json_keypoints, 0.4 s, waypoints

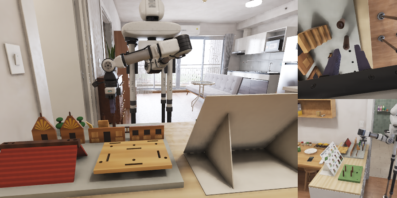R 579 -247 118, 0 0 -100, -100 0 0, 32. Base. Camera 1323 -125 344, -97 8 -23, 9 100 -1
{"arm": {"points": [579.3, -247.8, 238.4, 605.3, -247.2, 118.4, 553.3, -247.4, 118.4]}, "base": [0.0, 0.0, 0.000]}

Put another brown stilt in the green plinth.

{"arm": {"points": [583.4, -248.8, 176.6, 608.4, -248.2, 56.4, 556.4, -248.5, 56.8]}}
